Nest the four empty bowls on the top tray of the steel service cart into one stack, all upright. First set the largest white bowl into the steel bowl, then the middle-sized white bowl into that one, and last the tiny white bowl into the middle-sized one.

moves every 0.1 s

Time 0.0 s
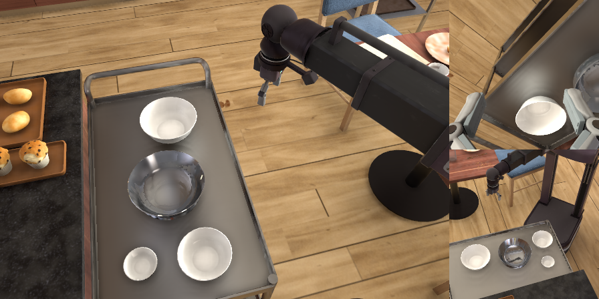C553 R527655406500600499448499415070e544606387

hold
R498500502502497499500
R495500506505493498495
R491499510508488497500
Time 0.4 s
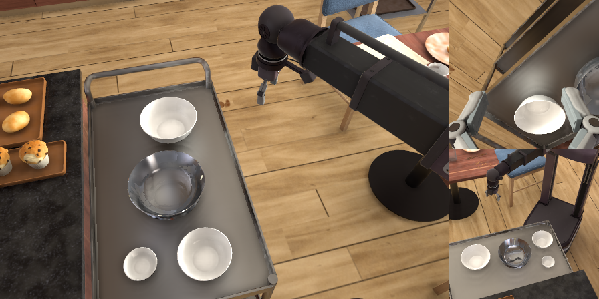C553 R525655408502600504454505411066e542606387

R488498512511484496494
R486497514513481495500
R484495516514478494495
R482493516515476492500
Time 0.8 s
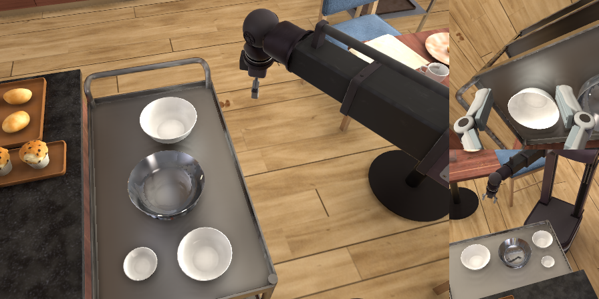C553 R519653415506597525485526405057e535606385

R480491515516476491495
R479490514515477490500
R479488513515477489495
R477487512515477489500
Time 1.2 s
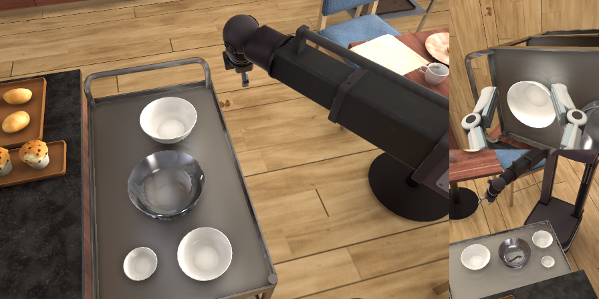C553 R510649421507587548524546414049e526606381

R477486511514477488495
R476485509514477487500
R475484508515478486496
R474483506515478486500
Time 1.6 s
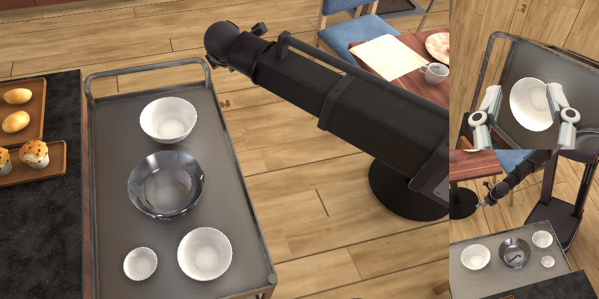C553 R499642425504574568560553440042e518606376

R472482504514479485496
R473481502514480485500
R473482501514481485497
R475484500513483486500
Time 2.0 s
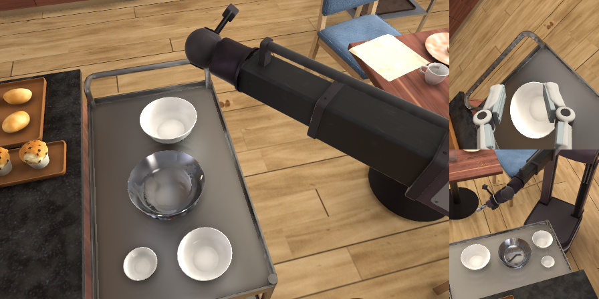C553 R487635426497558581585544471036e510606372

R478486499511485488500
R482488498509488490500
R487491498507492492500
R492494499504495495500
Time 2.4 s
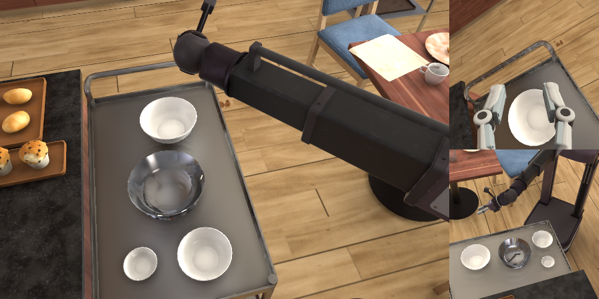C553 R480630425491549586594534490036e506606369

hold
R499499500
hold
hold
R500501500
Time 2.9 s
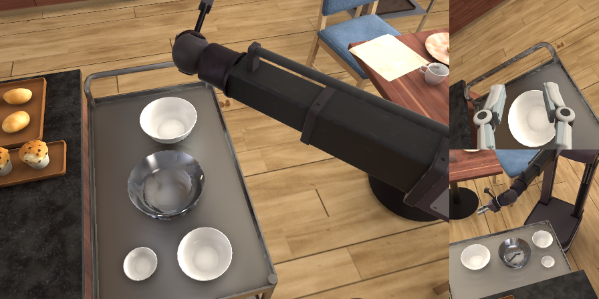C553 R479630425491549587594533492036e505606368

R500504500e501504500
R500508500e501509499
R500513500501500500500e501514499
R500517500e501518499
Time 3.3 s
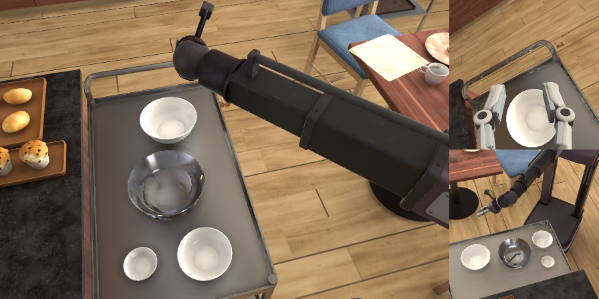C553 R479634425491548587594533492036e505610368

R500521500e501520500
R500524500e500521501
R500527500e500522501
R500528500e500522502
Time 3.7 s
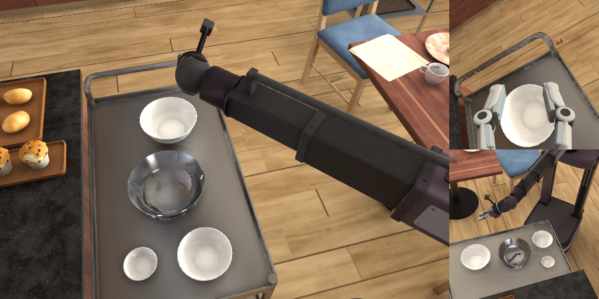C553 R479645425491550586594533491036e505619368

R500527500e500522501
R500526500e500522501
R500525500e500522500
R500525500e501522500
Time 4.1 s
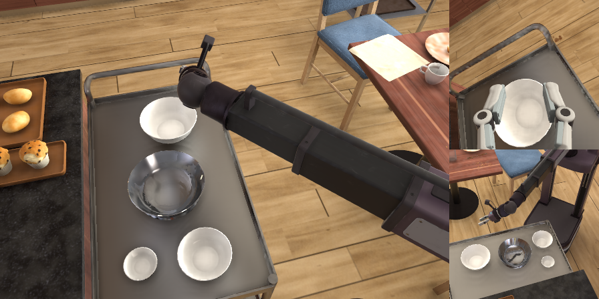C553 R479655425491550586594533491036e505629369

R500525500e501522500
R500525500e500522500
R500525500e500522500
R500525500e500522500
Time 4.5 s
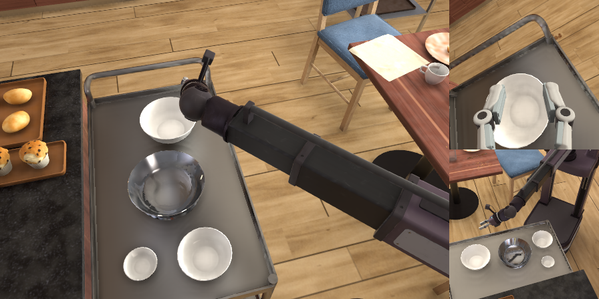C553 R479665425491550586594533491036e505639369

R500525500e500522500
R500525500e500522500
R500525500e500522500
R500526500e500522500
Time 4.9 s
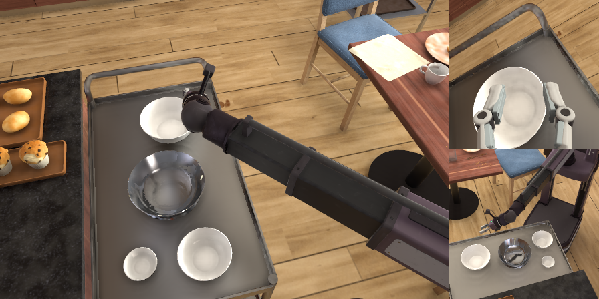C553 R479675425491550586594533491036e505649369

R500526500e500522500
R500525500e500522500
R500525500e500522500
R500525500e500522500
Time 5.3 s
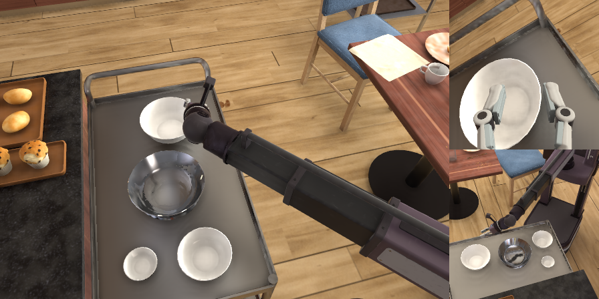C553 R479685425491550586594533491036e505659369

R500525500e500522500
R500525500e500522500
R500525500e500522500
R500525500e500522500
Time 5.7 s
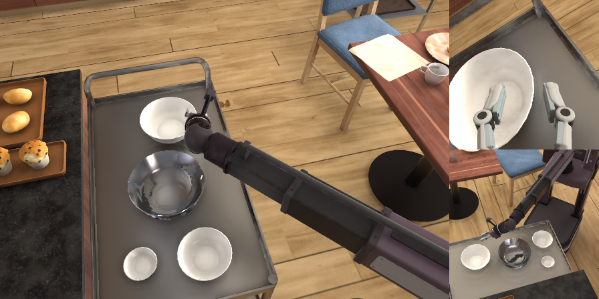C553 R479695425491550586594533491036e505669369

R500522500e500522499
R500518500e501521498
R500514499e501515499
R500508500e500509500
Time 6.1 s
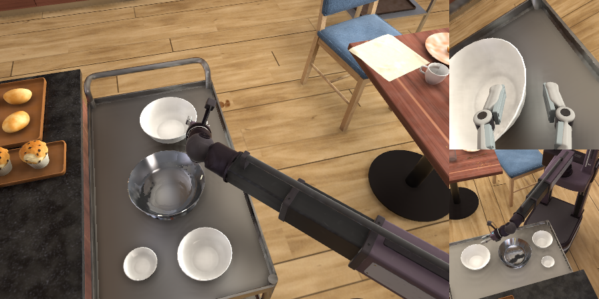C553 R479702425491548587594533492036e505678368

R500503500
hold
hold
hold
R497504505497499501500
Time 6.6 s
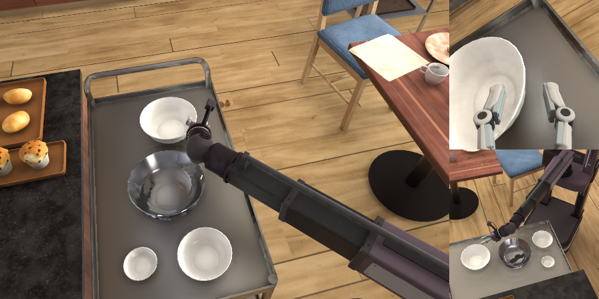C553 R479703425490549587594533492036e505679368

R495509510494498501500
R495512513492498501500
R496512513491497501500
R497511512492497501500
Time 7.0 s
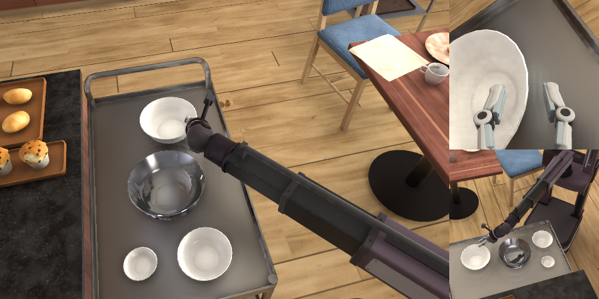C553 R477708431486559580594534491036e505679375

R497510510492497501500
R498509508493498500500
R499507507494498500500
R498506505496498500500
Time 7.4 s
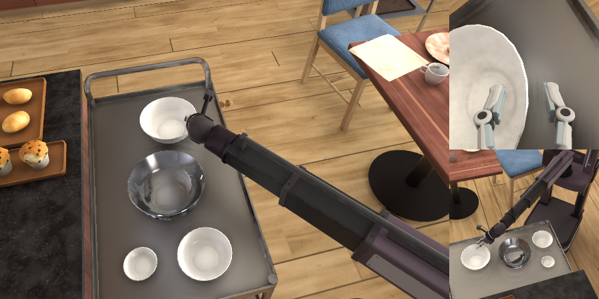C553 R476711434483566573594534491036e505679382

R498504504497499500500
hold
R500500500499500500500
hold
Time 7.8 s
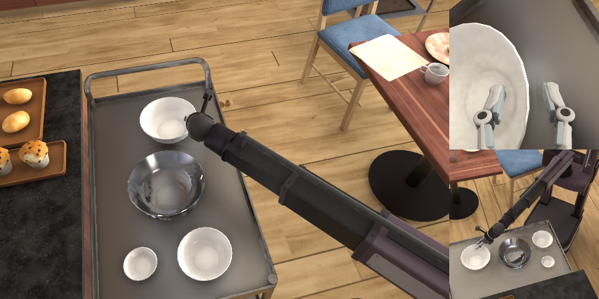C553 R476712435483567572594533491036e504679384

R500500500499500500464
hold
hold
hold
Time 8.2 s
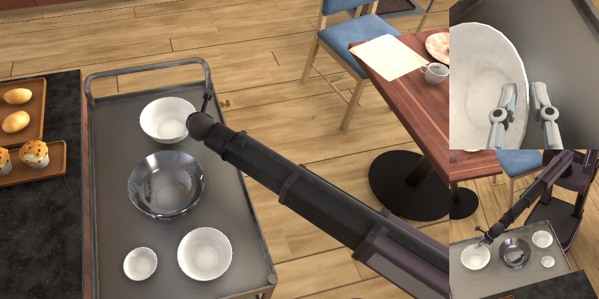C553 R476712435483568571594533491008e504679384

hold
hold
hold
hold
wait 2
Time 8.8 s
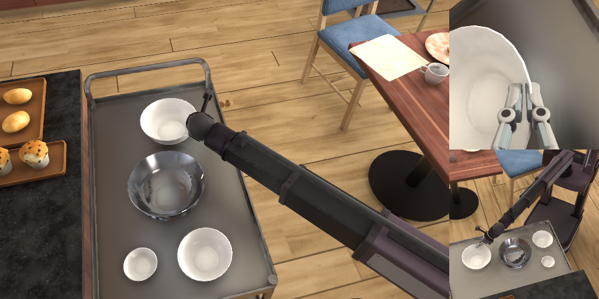C553 R476712435482568571594534491003e504679384

R501498501
R501493501e501493500
R500485500e501486500
R500477499e501480499
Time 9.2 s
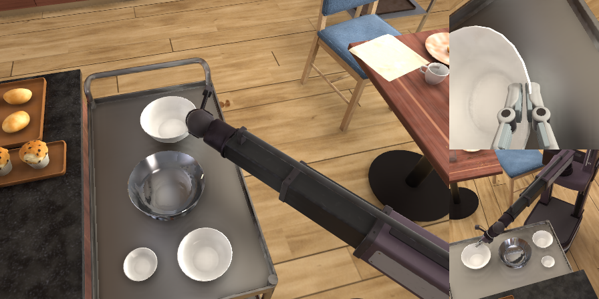C553 R476708435483568571594532491003e504676384

R500471499e502478497
R500469500500500502500e503478497
R500471500e503478498
R500472499e502478498
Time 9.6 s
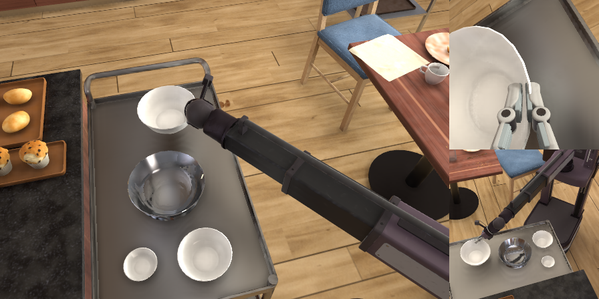C553 R476697435483567573594534492003e505665384

R501472499e502478498
R501473499498500501500e502478499
R500474500e501478500
R500480500e500478502
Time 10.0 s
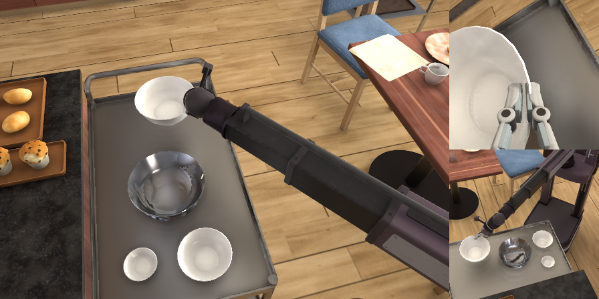C553 R476687435482567572594534491003e505655383

R500488500e500487502
hold
hold
R500499493501497502500
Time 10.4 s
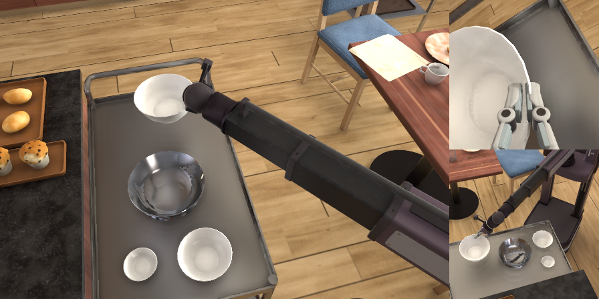C553 R476685435482568571594534491003e505652384

R500498486501494502500
R500498479501493502500
R499498476500492503500
R498498471500489503500
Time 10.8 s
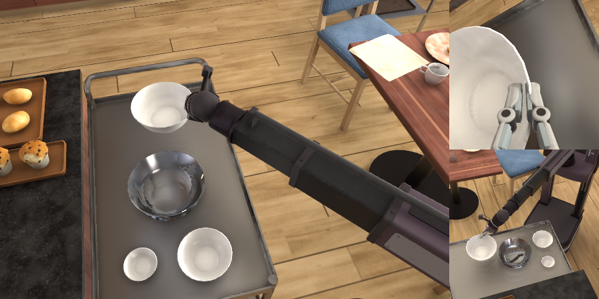C553 R475685425472567569593536503003e509652377

R499497466501487502500
R500498462501486502500
R501499460500486501500
R501499460500486501500
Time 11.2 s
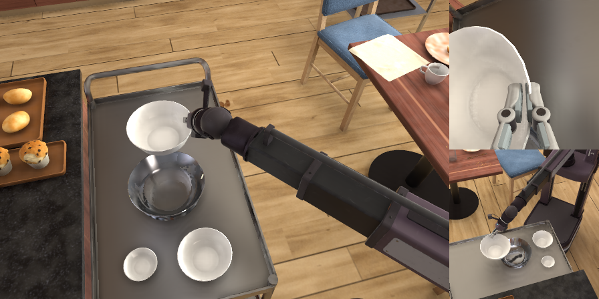C553 R475685409458567562590536523003e516652365

R501499461500486501500
R502499465500487501500
R502499469500489501500
R501499473500491501500
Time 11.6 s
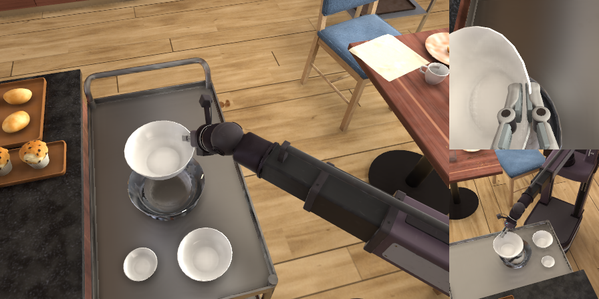C553 R476685394447566553585536540003e522652355

R501499477499493501500
R502499482499494501500
R502499486500495501500
R501499492
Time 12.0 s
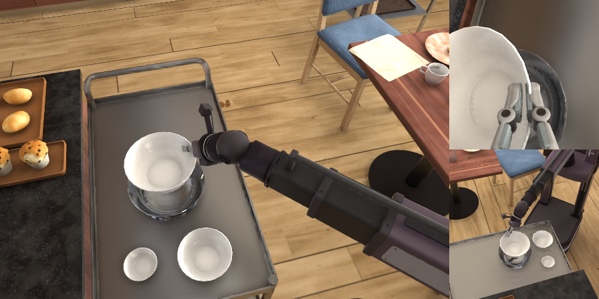C553 R476685386443566548581536547003e525652349

hold
R500499500499500501500
hold
R500500500
R500504500499500501500e501505500
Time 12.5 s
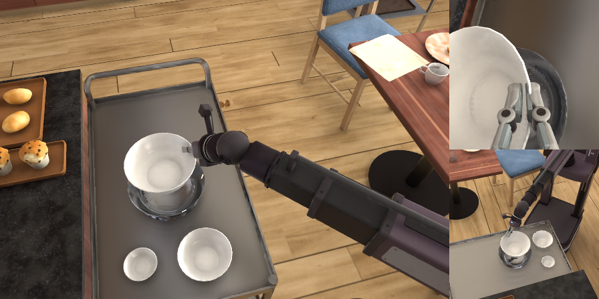C553 R476685386443567548581536547003e525652349

R500511500e501512500
R501519499e501518500
R501524499e500522501
R500527500e499522501
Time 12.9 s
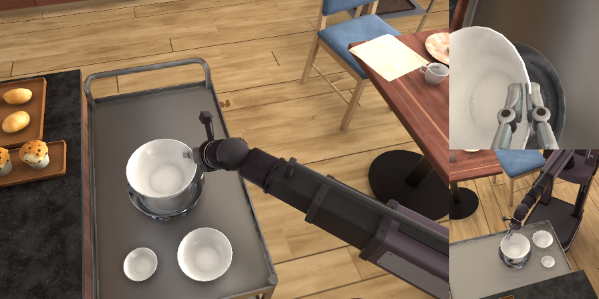C553 R476692386443567548581536546003e525659349

R500526500e499522501
R500525500e500522500
R501524499e501522500
R501522499e502522499
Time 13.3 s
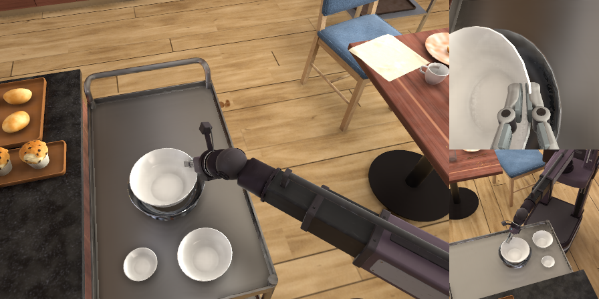C553 R476703386444568547581536546003e525669349

R500515499e503519498
R500506500e501509500
hold
hold
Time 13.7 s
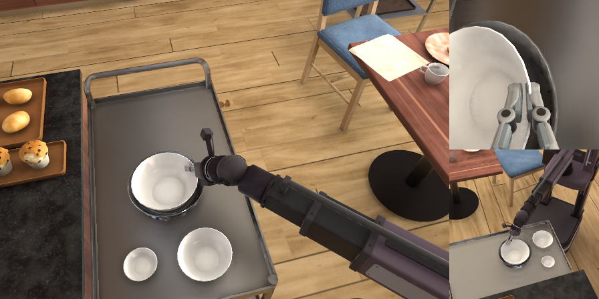C553 R476707386443567548581536546003e525674349

hold
hold
R500500500500498500500
R500501500501497498500
R500502501502496497500
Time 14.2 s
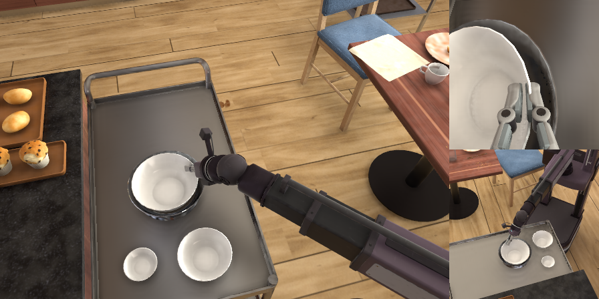C553 R476707387443567547580534549003e525674350

R500501501502496497500
R500501501501497498500
R500500501501498498500
R499500501501498499500
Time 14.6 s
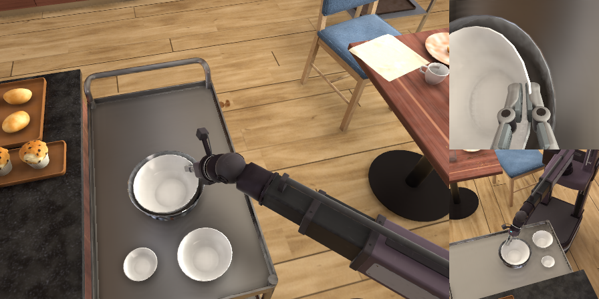C553 R476708387444569546580528554003e524674350

R499501501501498499510
R499501500501499499507
hold
hold
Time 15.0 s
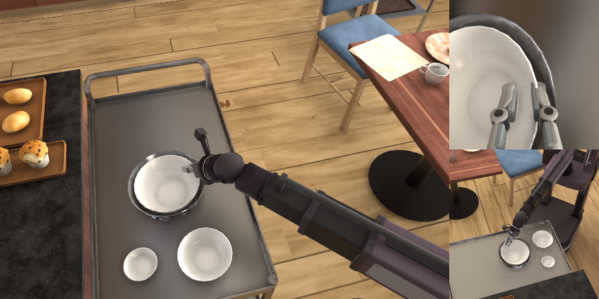C553 R475708387445569546579526555013e524674351

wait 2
R501497500501500501500
R502494500504501503500
R504490499506502504500
R505488498507502505500
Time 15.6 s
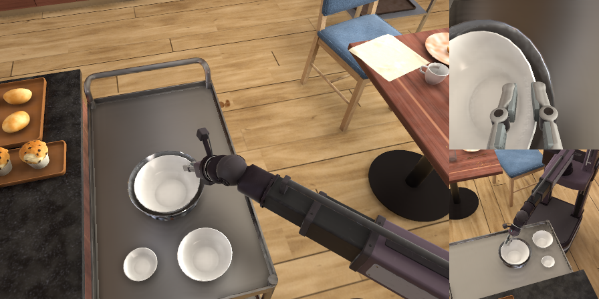C553 R476706387443565550579526555013e526674349

R505485497509503507500
R505484492511502507500
R502488475510497501500
R498494459509492496500
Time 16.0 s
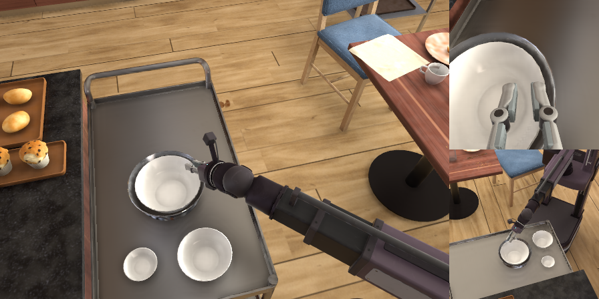C553 R478700382439553559578523559013e530674340

R496498451509490494500
R497500450509490493519
R499501450509489492500
R500501450508489492500
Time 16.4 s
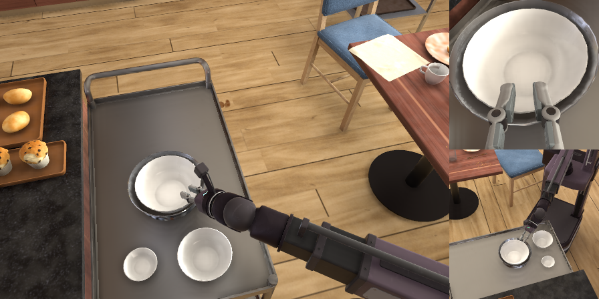C553 R476700360436552557569507572021e531674322

R502501450508489492500
R503500451508488493500
R505500451509488493500
R507500451509488492500
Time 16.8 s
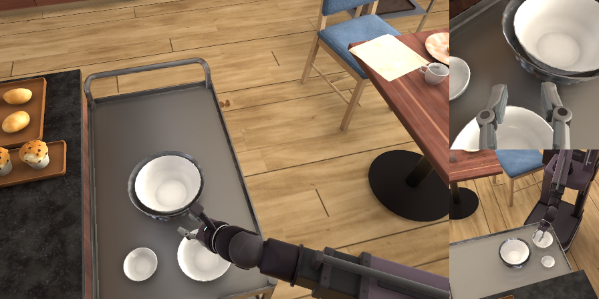C553 R478700338432552552555489583032e535674305

R509500453509488493500
R510500456509489494500
R509501462508490494500
R508501468507491495500
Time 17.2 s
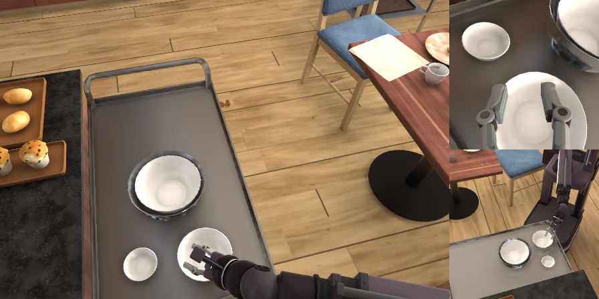C553 R482700319430552548539473588032e541674291

R507501475506493497500
R506500481504495498500
R503500490
hold
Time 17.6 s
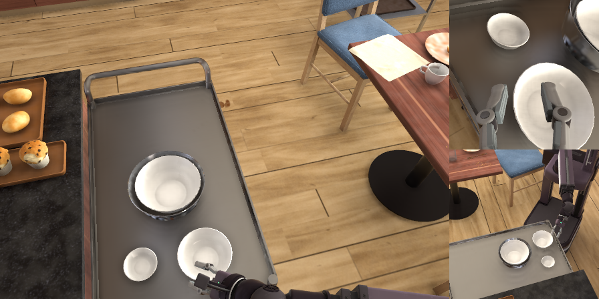C553 R484699310428552546531466588032e545674285

hold
hold
hold
R500503500
R500509500e500509500
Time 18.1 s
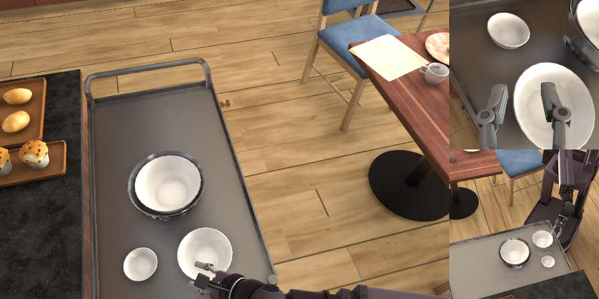C553 R484700310428552546531466589032e545675285

R500516500e500516500
R500520500e500520500
R500518500e500518500
R500510500e500510500
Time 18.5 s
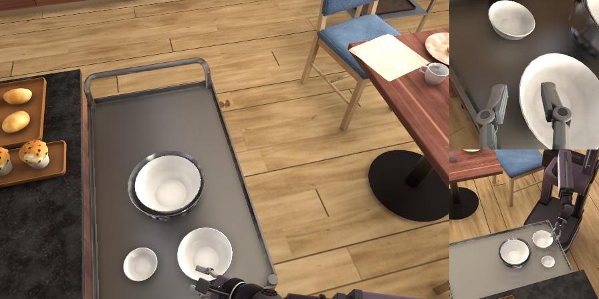C553 R484708310428552546531466589032e545682285

hold
hold
R498504502500501496500
R497509504499502493500
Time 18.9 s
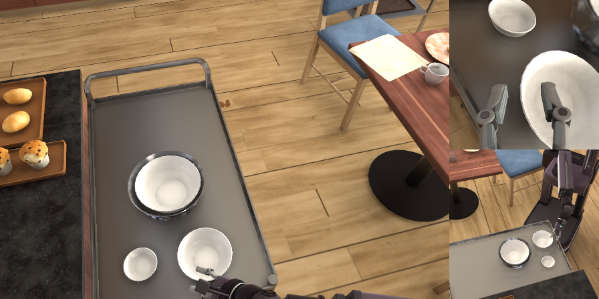C553 R484709310429554546531465588032e544683285

R496511505498503492500
R497512505497504492500
R497511505497503492500
R498509504498503493500
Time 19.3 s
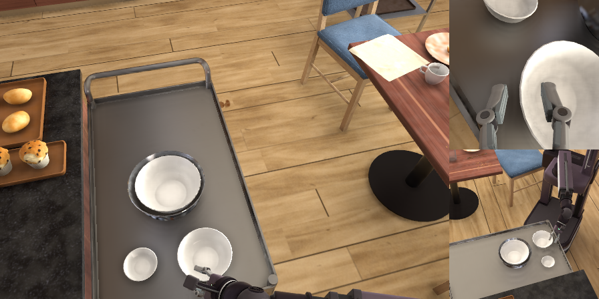C553 R482714313439563547531465588032e538683287

R499507503499502495500
R499505502499501496500
hold
R499501501499501499500
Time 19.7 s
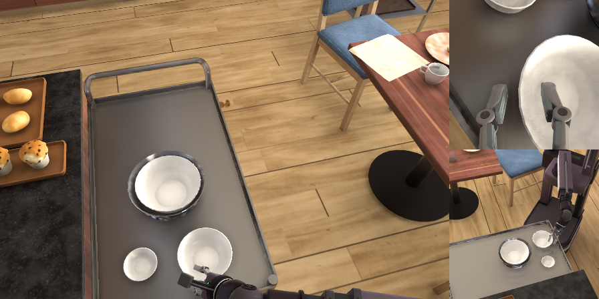C553 R482716314443567547531464588032e535683287

R500500500499501500468
R500499500500500500500
hold
hold
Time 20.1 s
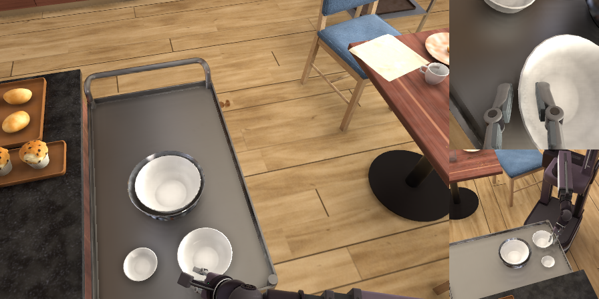C553 R482716314444568548531464588016e535683287

hold
R500500500
hold
hold
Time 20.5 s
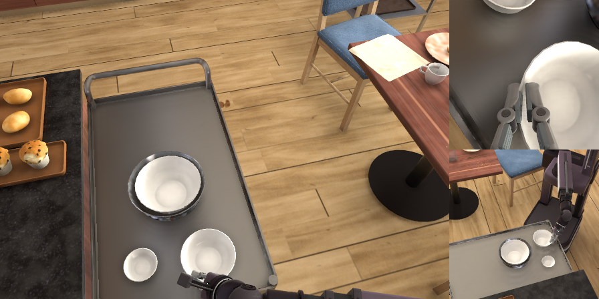C553 R482716314444568548531464588003e535683287

hold
R500498500
R500493500e500492501
R500485500e500485500
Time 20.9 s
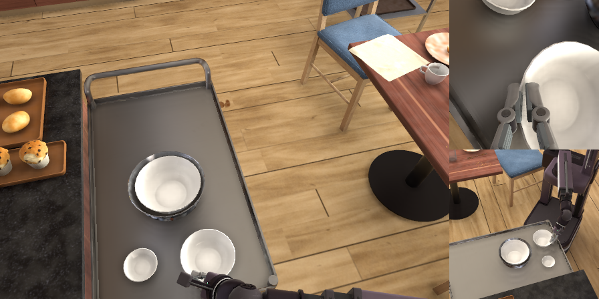C553 R482715314444568547531465588003e535682287

R501477500e501480499
R501471500e502478498
R500471500e502478498
R500473500e501478499
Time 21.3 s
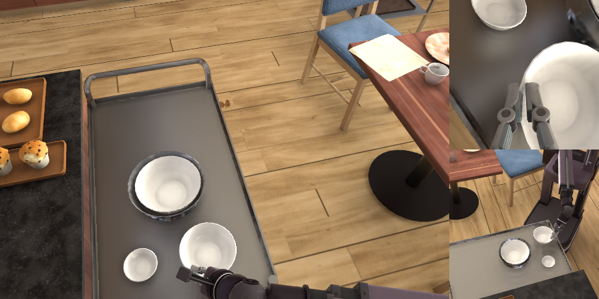C553 R482705314443567548532464588003e536672287

R500474500e500478499
R500474500e500478499
R500474500e500478499
R500476500e499478500
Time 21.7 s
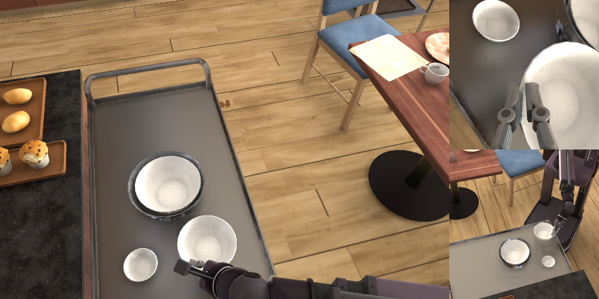C553 R482695314443567548532464588003e535662287

R500482500e498479501
R500490500e498489501
hold
hold
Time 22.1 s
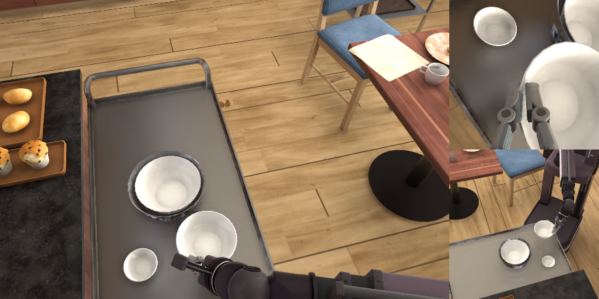C553 R482690314444568547531465588003e535657287

hold
hold
R496500507501501499500
R491500515501502499500
